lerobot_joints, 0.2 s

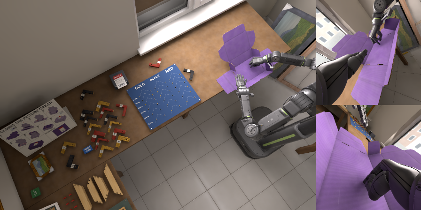R joints 27 22 -52 82 53 -37 -24, 506 -1 773, 12 19 -97, 54 81 22, 0, tips 18 37 68, 15 39 104, 5 37 63, -8 34 56, -19 33 50. L joints -10 55 -18 118 56 -38 -15, 404 227 835, 13 -11 -98, -74 65 -17, 24, tips 46 -87 63, 22 -120 81, 3 -128 88, -15 -122 82, -33 -103 71. Torso joints 769. Base. Camera 121 1124 2444, 28 -16 -95, -51 -86 -1
{"right_j1.pos": 27.0, "right_j2.pos": 21.6, "right_j3.pos": -52.0, "right_j4.pos": 81.7, "right_j5.pos": 52.7, "right_j6.pos": -36.7, "right_j7.pos": -24.2, "right_grip.pos": 0, "right_thumb_x.pos": 17.9, "right_thumb_y.pos": 37.1, "right_thumb_z.pos": 67.7, "right_index_x.pos": 14.7, "right_index_y.pos": 38.7, "right_index_z.pos": 104.1, "right_middle_x.pos": 5.2, "right_middle_y.pos": 36.6, "right_middle_z.pos": 62.7, "right_ring_x.pos": -8.0, "right_ring_y.pos": 34.0, "right_ring_z.pos": 55.9, "right_little_x.pos": -18.6, "right_little_y.pos": 32.9, "right_little_z.pos": 50.1, "left_j1.pos": -10.4, "left_j2.pos": 55.0, "left_j3.pos": -17.7, "left_j4.pos": 117.7, "left_j5.pos": 56.4, "left_j6.pos": -37.7, "left_j7.pos": -14.6, "left_grip.pos": 30, "left_thumb_x.pos": 46.4, "left_thumb_y.pos": -87.0, "left_thumb_z.pos": 62.6, "left_index_x.pos": 22.5, "left_index_y.pos": -120.4, "left_index_z.pos": 81.5, "left_middle_x.pos": 3.2, "left_middle_y.pos": -127.6, "left_middle_z.pos": 87.5, "left_ring_x.pos": -14.6, "left_ring_y.pos": -121.7, "left_ring_z.pos": 81.9, "left_little_x.pos": -33.2, "left_little_y.pos": -103.2, "left_little_z.pos": 71.5, "t1.pos": 769.3, "forward.pos": 0.0, "left.pos": 0.0, "turn_left.pos": 0.0}

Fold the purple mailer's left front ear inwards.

{"right_j1.pos": 26.9, "right_j2.pos": 21.3, "right_j3.pos": -52.4, "right_j4.pos": 80.5, "right_j5.pos": 52.8, "right_j6.pos": -36.4, "right_j7.pos": -24.7, "right_grip.pos": 0, "right_thumb_x.pos": 18.3, "right_thumb_y.pos": 37.4, "right_thumb_z.pos": 67.8, "right_index_x.pos": 14.5, "right_index_y.pos": 38.3, "right_index_z.pos": 104.0, "right_middle_x.pos": 5.2, "right_middle_y.pos": 36.4, "right_middle_z.pos": 63.2, "right_ring_x.pos": -8.0, "right_ring_y.pos": 34.1, "right_ring_z.pos": 56.2, "right_little_x.pos": -18.6, "right_little_y.pos": 33.0, "right_little_z.pos": 50.1, "left_j1.pos": -30.0, "left_j2.pos": 56.6, "left_j3.pos": -6.4, "left_j4.pos": 128.4, "left_j5.pos": 46.7, "left_j6.pos": -35.4, "left_j7.pos": -6.0, "left_grip.pos": 30, "left_thumb_x.pos": 46.1, "left_thumb_y.pos": -87.2, "left_thumb_z.pos": 62.6, "left_index_x.pos": 22.4, "left_index_y.pos": -120.5, "left_index_z.pos": 81.5, "left_middle_x.pos": 3.2, "left_middle_y.pos": -130.1, "left_middle_z.pos": 84.1, "left_ring_x.pos": -14.5, "left_ring_y.pos": -121.2, "left_ring_z.pos": 82.2, "left_little_x.pos": -33.2, "left_little_y.pos": -103.2, "left_little_z.pos": 71.4, "t1.pos": 767.2, "forward.pos": -0.1, "left.pos": -0.1, "turn_left.pos": 0.0}
